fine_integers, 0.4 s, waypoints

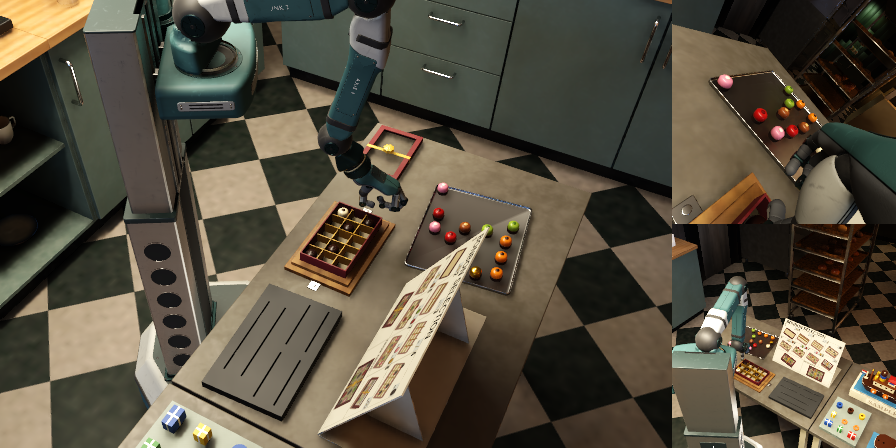R 432 -90 73, 0 0 -100, 96 -27 0, 19, tips 16 23 107, 17 70 108, 6 44 74. Base. Camera 228 -1265 1231, 6 70 -71, 100 -6 2
43248,-9000,7257,-25049,-18932,23,1874,1642,2313,10659,1677,7022,10803,617,4352,7387,0,0,0

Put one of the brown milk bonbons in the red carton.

56670,-14555,7137,-25339,-18571,3,1885,1635,2309,10658,1642,7023,10793,619,4352,7346,23,-1,-3
